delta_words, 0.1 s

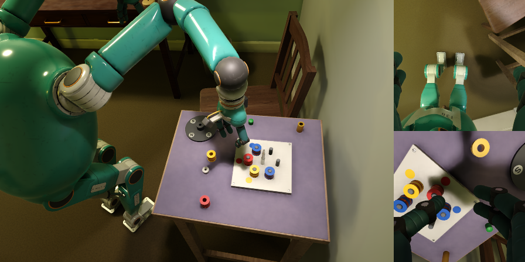R 15 659 448, -2 100 -3, -55 1 83, 33, tips 0 -26 146, 12 25 147, -12 25 147. L -289 561 903, 0 100 0, 80 0 -60, 126, tips 0 75 145, 12 -74 147, -12 -74 147. Base. Camera 768, -10 80 58, 99 13 0

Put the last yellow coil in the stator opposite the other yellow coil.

R left 45 down 15 near 2 tipaway 1 cw 10 tipright 1 open 1t500499500i500499500m500500500 L right 0 B500500500
